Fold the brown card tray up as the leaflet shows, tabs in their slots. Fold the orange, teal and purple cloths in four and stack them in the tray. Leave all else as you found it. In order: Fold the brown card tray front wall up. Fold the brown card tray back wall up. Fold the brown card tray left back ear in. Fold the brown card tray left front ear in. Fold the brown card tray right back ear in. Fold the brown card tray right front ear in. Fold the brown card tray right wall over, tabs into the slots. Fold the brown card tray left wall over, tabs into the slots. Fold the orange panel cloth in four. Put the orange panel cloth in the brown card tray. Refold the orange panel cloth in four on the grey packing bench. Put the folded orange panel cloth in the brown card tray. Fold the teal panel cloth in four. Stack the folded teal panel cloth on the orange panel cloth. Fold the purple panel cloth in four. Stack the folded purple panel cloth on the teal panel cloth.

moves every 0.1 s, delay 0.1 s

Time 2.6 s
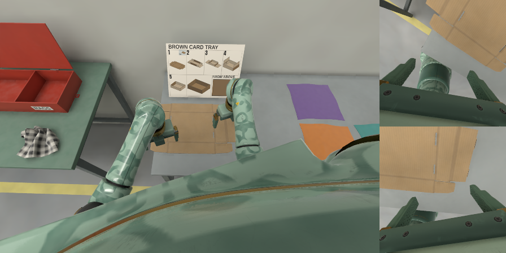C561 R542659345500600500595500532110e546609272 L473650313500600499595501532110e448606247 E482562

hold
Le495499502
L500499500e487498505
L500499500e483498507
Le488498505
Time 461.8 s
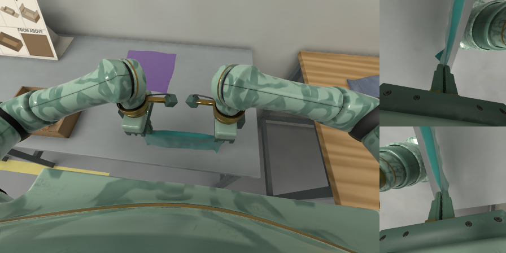C563 R522611303500600498509502600002e593568292 L469613306500600499491499400002e400577293 E507563

hold
hold
hold
hold
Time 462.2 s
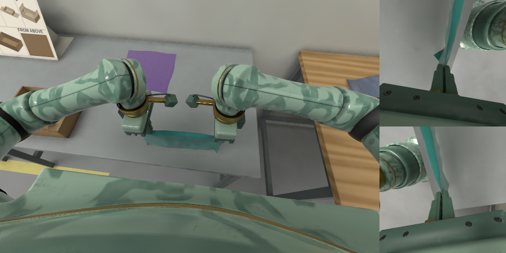C563 R522611303500600498509502600002e593568292 L469613306500600499491499400002e400577293 E507563

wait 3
R506498511 L506498511
R511497522501500500500e506500497 L512497521
R514498526e506500496 L515496525
R514498524e506499497 L514497525501500500500
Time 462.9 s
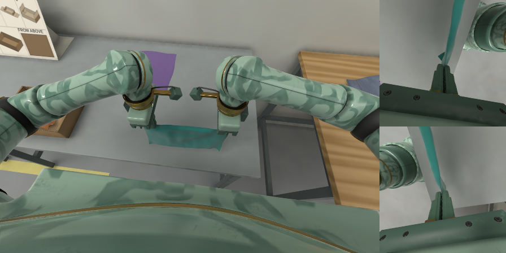C563 R525610309500600498509502600002e594568291 L472613312500600498491498400002e404576296 E507563

R513497523e505498498 L513497524
R512498523e503499499 L512497523
R512498523502500500500 L512497523
R512499523 L512498522
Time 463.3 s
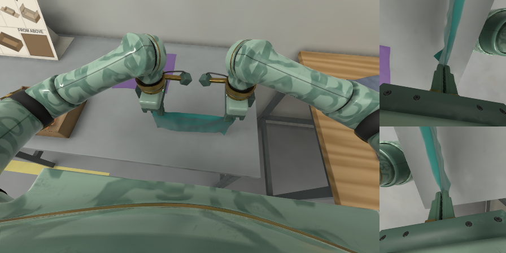C563 R531610319500600499509501600002e596568290 L478612323500600498491498400002e411576301 E507563

R512499521 L512498521502500500500
R512499521 L512499520e517503504
R512499521 L512499521e518504504
R511500521 L511500521
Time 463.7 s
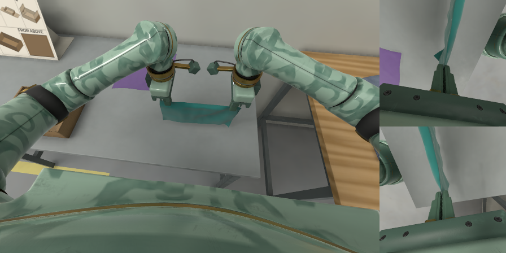C563 R536610329500600500509501600002e597567290 L483611332500600499490499400002e419576304 E507563

R511500522502501499500 L512500522
R512500523 L512500523502500499500
R512501523501500500500 L512501522
R512501522e494503501 L512501522
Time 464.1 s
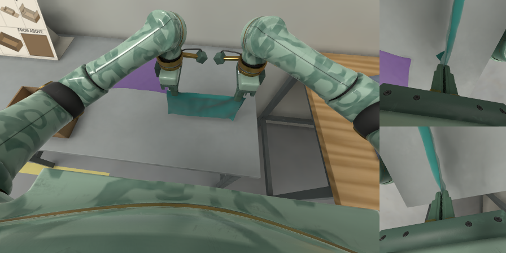C563 R542610339500600500510500600002e596567291 L488612342500600500490500400002e427576307 E507563

R511501521502500500500 L512501521
R511502519 L511501519502500500500e521501501
R509502516 L509501517e518502500
R507502514 L507502514
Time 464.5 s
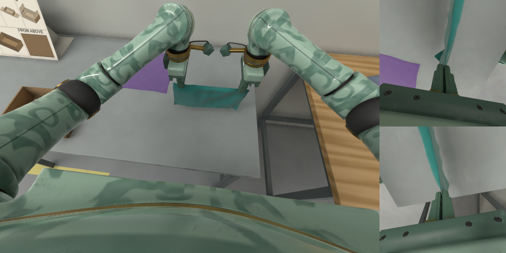C563 R546611348500600501510499600002e593568292 L493613351500600501490501400002e436576308 E507563

R505503510 L505503510
R503502506502500500500 L503503506
R501501502
L500500499501499500500
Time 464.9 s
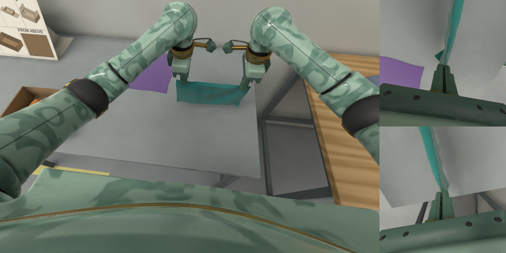C563 R548612352500600503510497600002e592568293 L495614355500600502490502400002e441576309 E507563

hold
hold
L500499500
R500500499 L500500500
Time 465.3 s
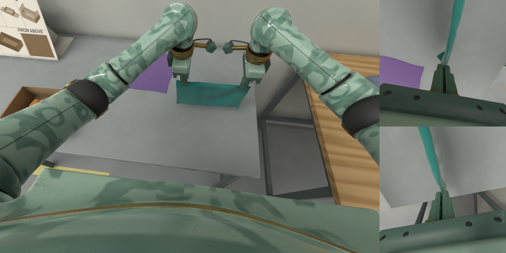C563 R548612352500600503510497599002e592568293 L495614355500600503491503400002e441576308 E507563

R499504498501500499500 L500504499502501500500
R498510497503500499500 L499510497503500499500
R497514495504500500500 L498513495504500499500
R498515493504500500500 L497514493504500500500
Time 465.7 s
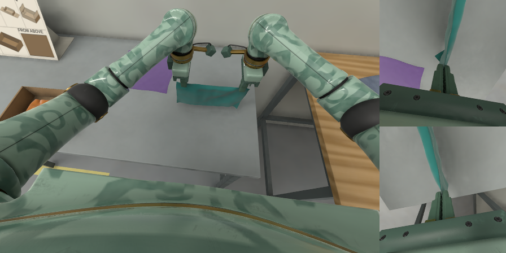C563 R548615351501600506510494599002e592570292 L495617354501600505491505401002e440578307 E507563

R497512491504500500500 L496512491504500500500
R495509489505500500500 L495509489505500499500
R493507486505500499500 L493507486505500499500
R491505483505500499500 L492506484504500499500
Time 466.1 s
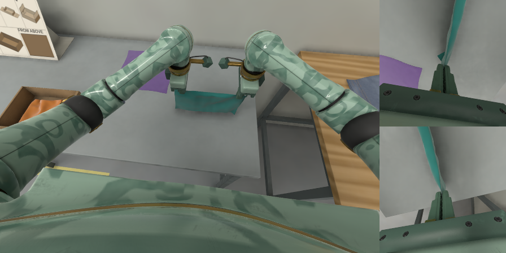C563 R546620347501599513510487599002e594574287 L493622350502599513491513401002e436583303 E507563

R491505482504500500500 L490506483504500500500
R490507482504500500500 L490506483505500500500
R490507483505500499500 L490507483505500500500
R490507483506499499500 L490508483505500499500e485512482
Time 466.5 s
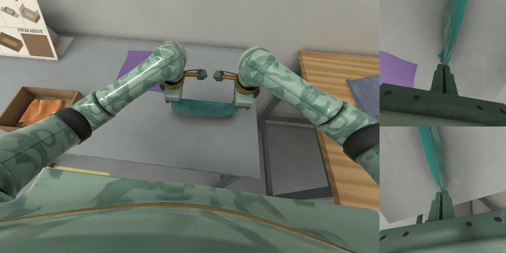C563 R542623340502598520510480598002e596578283 L489625343502598520491520402002e428588297 E507563

R489507483506499500500 L489508484506500499500
R488508483506500500500 L489508484506500500500
R488509484506500499500 L489509484506500500500
R488510484506500499500 L488511484506500500500
